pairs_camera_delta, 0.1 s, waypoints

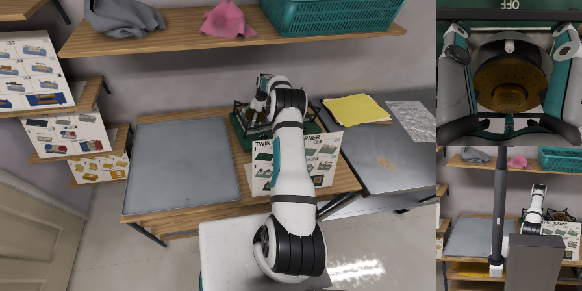R 222 -172 1103, -1 54 84, -79 -52 32, 158, tips 0 -98 142, 97 -32 139, 54 76 145, -54 75 145, -90 -28 144. Base. Camera 896, 0 -59 -81

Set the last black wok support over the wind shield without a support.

position x=+0 y=-1 z=-1 rotation rx=+1.7 ry=-0.4 rz=+0.7 grip=-1 thumb thumb_x=+0 thumb_y=+4 thumb_z=+3 index index_x=-4 index_y=+1 index_z=+3 middle middle_x=+1 middle_y=+0 middle_z=+0 ring ring_x=-2 ring_y=+2 ring_z=-2 little little_x=+1 little_y=-1 little_z=+1 | base forward=+0 left=+1 turn_left=+0.0
